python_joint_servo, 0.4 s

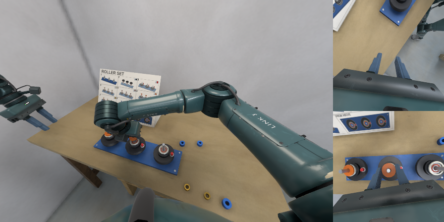R joints 90 -2 -94 90 -114 94 110, 447 80 111, 40 -12 -91, -29 -96 -1, 37. L joints 99 54 -105 50 -61 91 -100, 540 439 146, -3 -34 -94, -100 9 0, 38. Torso joints 329. Base. Camera 115 -14 490, 78 -12 -61, -16 -99 0
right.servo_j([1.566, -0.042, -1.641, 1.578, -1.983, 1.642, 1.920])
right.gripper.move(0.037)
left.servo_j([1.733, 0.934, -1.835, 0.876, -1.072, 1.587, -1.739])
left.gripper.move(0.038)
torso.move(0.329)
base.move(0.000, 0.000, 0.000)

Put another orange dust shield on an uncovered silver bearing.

right.servo_j([1.536, -0.044, -1.670, 1.572, -2.011, 1.616, 1.929])
right.gripper.move(0.027)
